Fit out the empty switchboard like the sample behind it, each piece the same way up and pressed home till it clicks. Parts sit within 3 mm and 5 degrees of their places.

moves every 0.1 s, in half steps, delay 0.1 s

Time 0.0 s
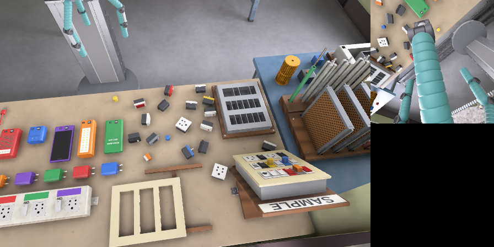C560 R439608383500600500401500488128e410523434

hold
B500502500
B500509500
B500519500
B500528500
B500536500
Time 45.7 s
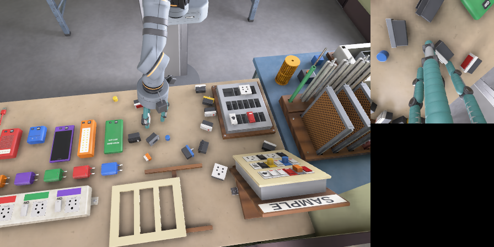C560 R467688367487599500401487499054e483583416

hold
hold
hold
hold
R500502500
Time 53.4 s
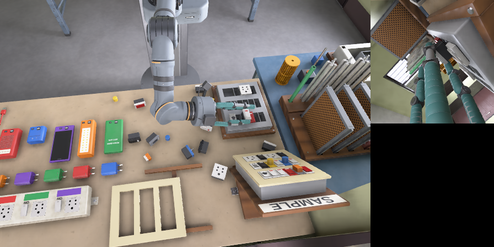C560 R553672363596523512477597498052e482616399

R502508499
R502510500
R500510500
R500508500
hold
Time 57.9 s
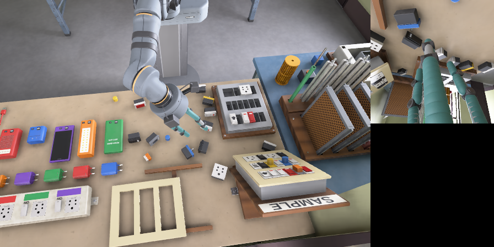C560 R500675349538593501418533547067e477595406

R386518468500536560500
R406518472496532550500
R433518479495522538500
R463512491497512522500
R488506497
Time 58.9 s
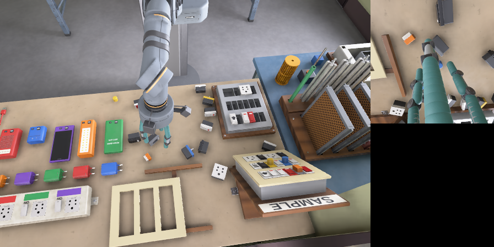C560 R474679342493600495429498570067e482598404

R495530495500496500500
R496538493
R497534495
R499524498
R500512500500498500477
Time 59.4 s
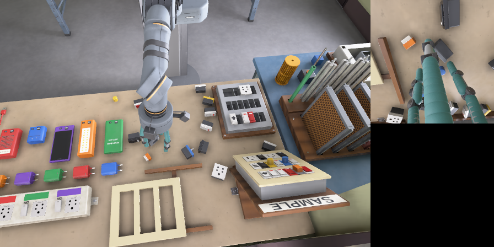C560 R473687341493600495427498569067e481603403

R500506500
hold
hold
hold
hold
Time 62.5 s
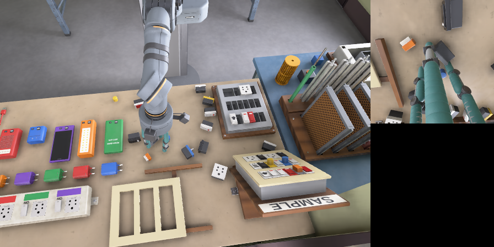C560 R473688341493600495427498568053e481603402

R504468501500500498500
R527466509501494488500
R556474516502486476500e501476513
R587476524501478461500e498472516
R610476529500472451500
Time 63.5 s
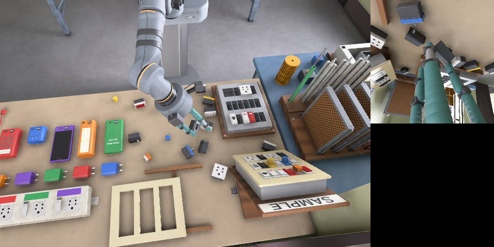C560 R517673352559581499425555536053e479592408

R616468531484476440500
R618470531481480442500
R617474533481482442500
R617486533480484441500
R614500532478486441500
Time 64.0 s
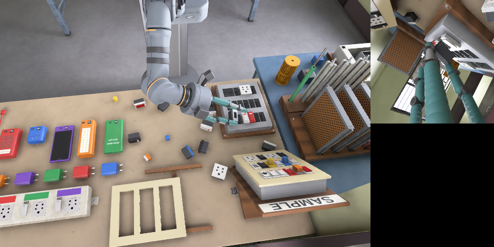C560 R549666361592540503460591511053e484600405

R594508528481492450500
R569512519486496464500
R538514512493498480500
R511516505
R500510502
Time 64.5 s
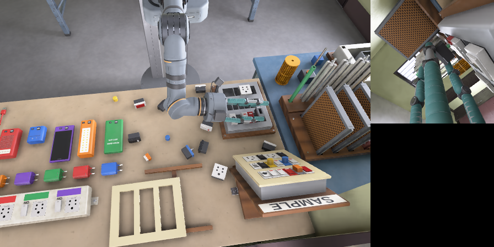C560 R565669365599513504488599499053e491615400

hold
hold
hold
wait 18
R500502500
R498506500498498500500
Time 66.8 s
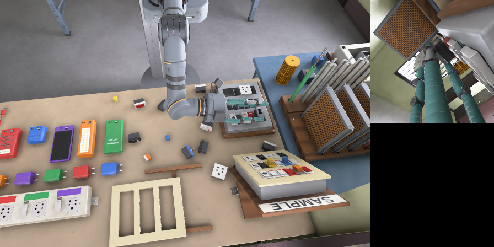C560 R565669365599513504487599499053e491615400

R498508500
R498510500
R500510500
R500510500
R500510500
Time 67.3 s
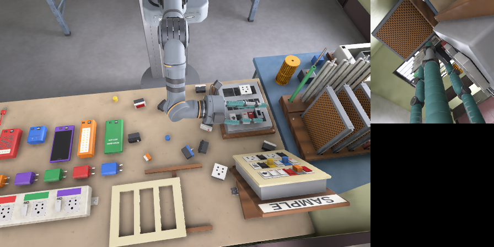C560 R565672365599513505487599498053e490618400

R502510499
R502510499
R500510500
R500508500
hold
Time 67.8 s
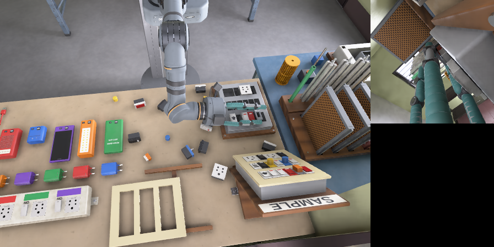C560 R565675365599513505487599498053e490620399

hold
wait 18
R500502500500500500510
R500502500500500500507
hold
hold
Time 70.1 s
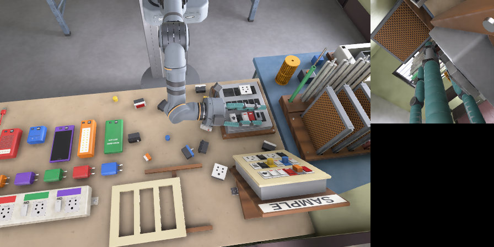C560 R565675365599513505487599498060e490620399

hold
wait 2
R500482500
R496466501502500500506
R472470505510500511500
R442484508521502524500
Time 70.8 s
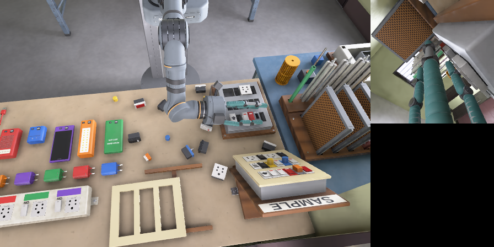C560 R564670365599514505486599500064e489614400

R409490510532504537500
R387494513538506547500
R379502515539510551500
R374512516538514553500
R374516516538518553500
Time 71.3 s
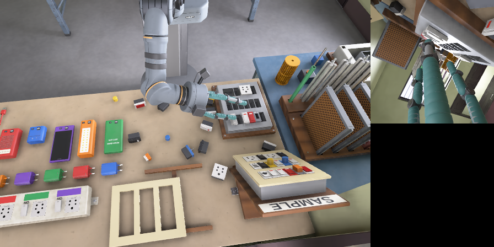C560 R537669369587548507452582532066e476593408

R372516516536520554500e478458532
R372516516534524556500
R374514516530528555500
R372514516525530556500
R371516515523532555500
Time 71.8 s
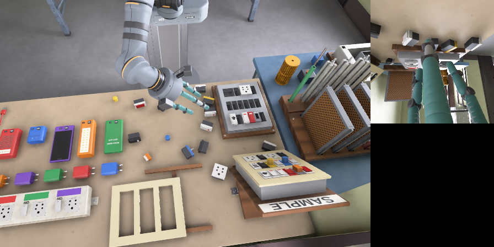C560 R503673374557581510434538565066e472582416

R373516514519534554500
R371516515517536556500
R372516516511538556500
R375516514507538555500
R396514511503530546500
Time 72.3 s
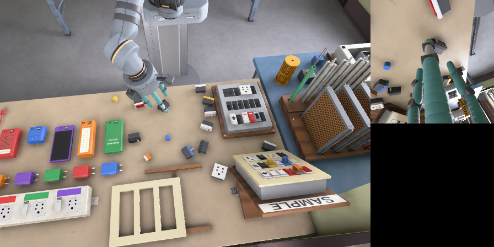C560 R468677378516598511453497588066e471578421

R422514507502522535500
R458510504501512521500
R487504501500504508500
hold
hold
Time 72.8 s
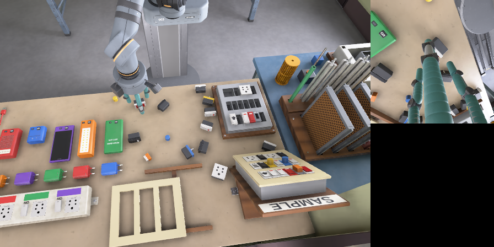C560 R454679380496599512468488594066e472578421

R500514500
R500530500500502500500
R500538500
R500536500
R500524500
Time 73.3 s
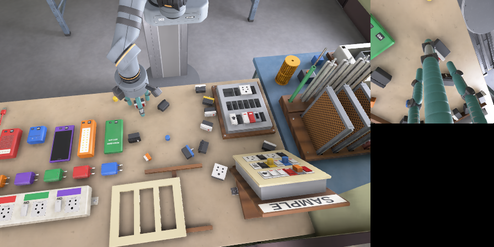C560 R454685380496599512469488594066e471581419

R500512500500500500477
hold
R500502498
hold
hold
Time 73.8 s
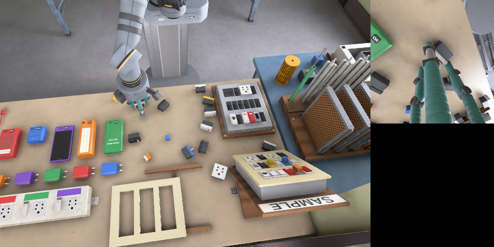C560 R454688380496599512469487594053e471582418

hold
hold
hold
hold
hold
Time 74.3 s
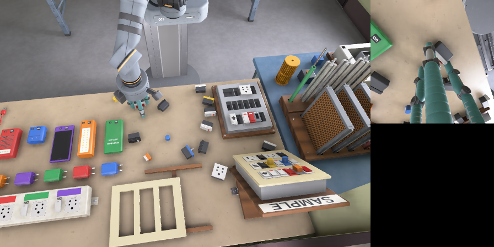C560 R454688380496599512468487594052e471582418

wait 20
R500490500
R504476499500498498500
R530470497500490490500
R561470495501480478500
R595470491500470465500
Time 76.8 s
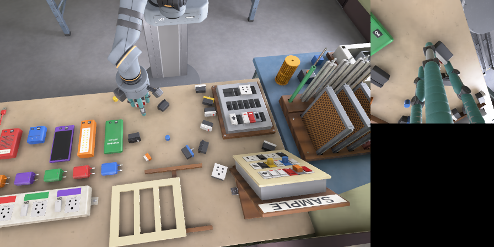C560 R459683379501599512463489592052e472579419

R619470486499464454500
R629472485497460448500
R633474486493460447500
R633474486489462446500
R635474486485462445500
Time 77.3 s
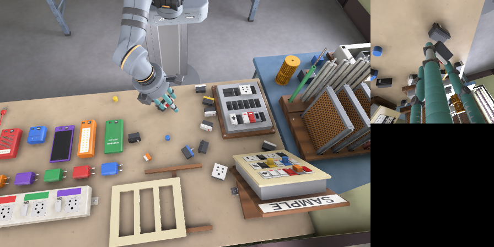C560 R491675375537592515434515573052e474582416

R634476484481464446500
R632476483476468447500
R632474483472470446500
R633472486470472445500
R634476484468476445500
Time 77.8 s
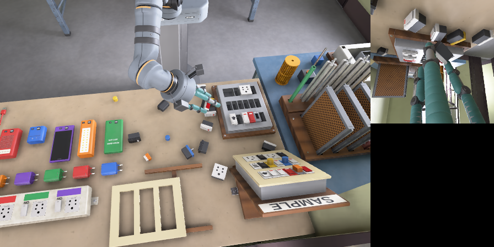C560 R527668371572568516433561542052e479590409

R632482483466480446500
R632494483462484445500
R626506484462488447500
R606514487467492457500
R579516489475498469500
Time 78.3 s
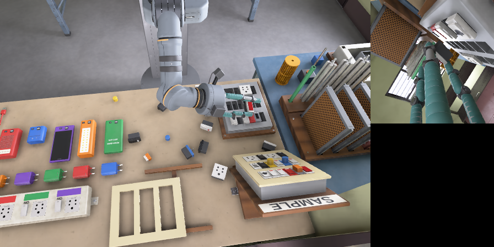C560 R562666367593532515466594506052e491608402

R543516494486500482500
R515516498
hold
hold
hold
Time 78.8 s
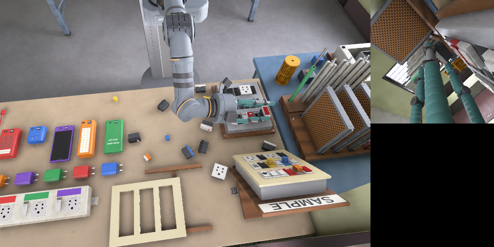C560 R570669365596523513477597497052e494614400

hold
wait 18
R500502500
R500504500
R498508500
R498510500
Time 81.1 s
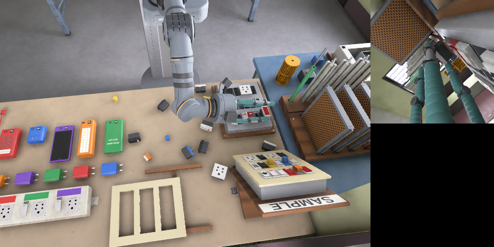C560 R570670365596523513477597497052e494615400

R500510500
R500512500
R500512500
R502508500
R502508499
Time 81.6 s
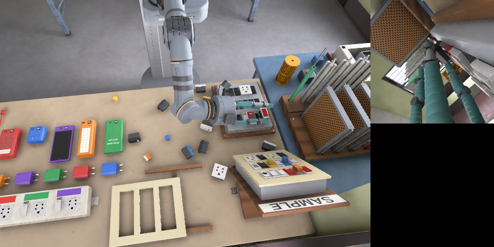C560 R570673365596523513477597497052e494617400

R502510500
R500510500
R500508500
hold
hold
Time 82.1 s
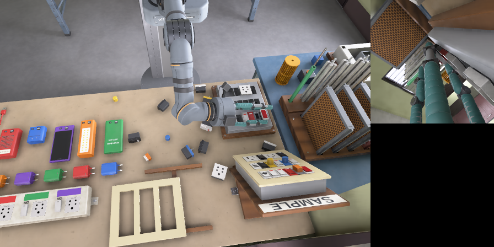C560 R570675365596523513477597498052e494619400

hold
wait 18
R500500500500500498510
R500502500500500498507
hold
hold
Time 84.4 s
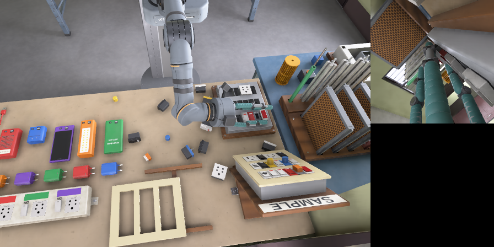C560 R570675365597523513477597498059e494619399

hold
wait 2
R500480500
R496464499498500501479
R473470491488500507500
R445484480476502513500
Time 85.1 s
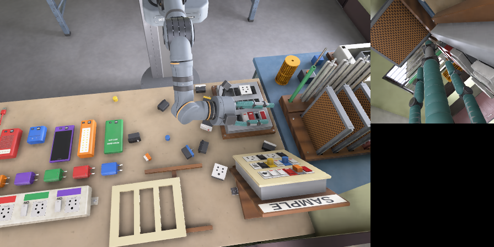C560 R569671365596524512476597496056e493613400

R412490464462502519500e460448513
R395494459454500526500e453446515
R387498457452496529500
R384502455451494531500
R382510452453492534500
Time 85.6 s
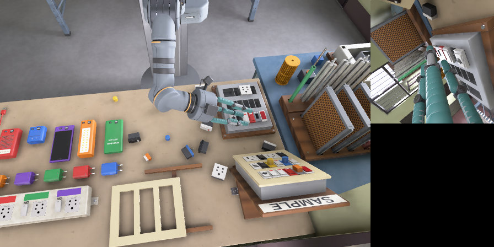C560 R543669355588547499457581461038e480599405

R384514455454490536500
R385516457456490536500
R384516455458488537500
R384516455459484539500
R383516457463484540500
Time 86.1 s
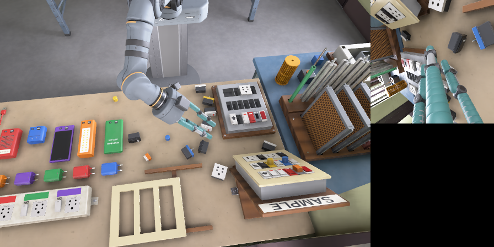C560 R511672343569570482442540429038e469594408

R385516457465482541500
R384516455467482543500
R384516455468480546500
R387514457472480545500
R406514464478482538500
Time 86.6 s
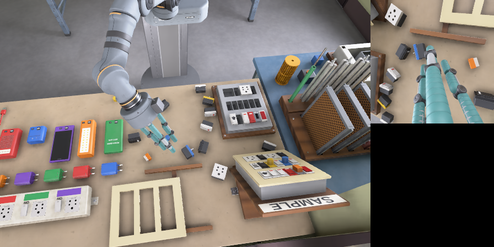C560 R478677332542585468451492413038e462594408

R429514472485486529500
R465510485492494517500
R491504496
hold
hold
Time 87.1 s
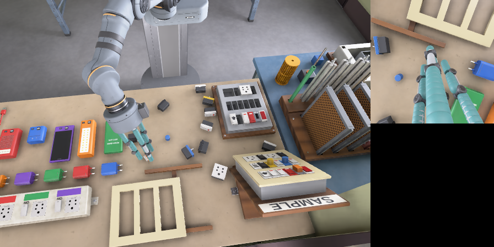C560 R466679327530588463461476411038e460595408

R500516498500504500500
R501530496500508500500
R501538496500508498500
R500536498
R500526500500502500500
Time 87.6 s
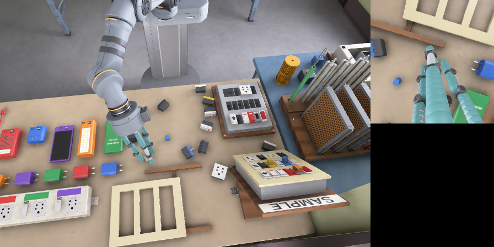C560 R466685326529588462457477413038e460598406

R502512500500502500477
R500506500
hold
R504506501
hold
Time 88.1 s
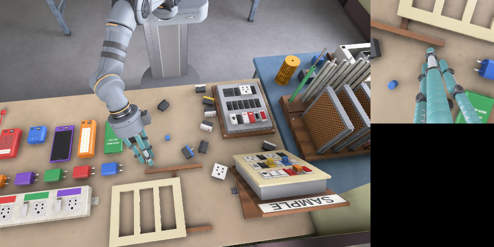C560 R465688326528588462456476414024e460599406

hold
hold
hold
hold
R500488500
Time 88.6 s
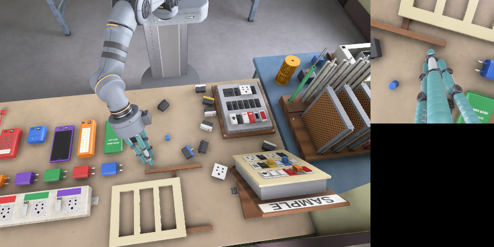C560 R466688326528588462456476413023e461599406

R501474504502502500500
R506472526502514500500
R516480553500528500500
R523490580500542502500e568424564
R525498597501552502500
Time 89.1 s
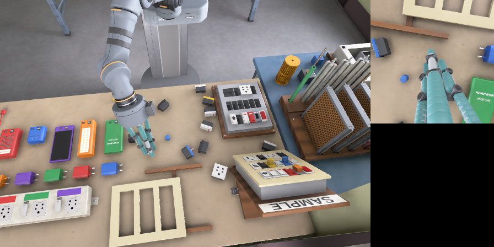C560 R469683336521588456440476424023e469585416

R524508595502550500500
R520516579500542500500
R510520550500526500500
R503522521502510500500
R499518504
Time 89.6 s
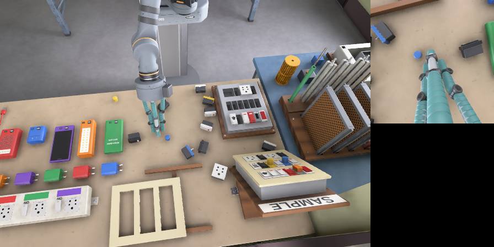C560 R473686354506587452419476446023e482578427

R499512498
R500506498
hold
R500500500
hold
R500500500500500500512
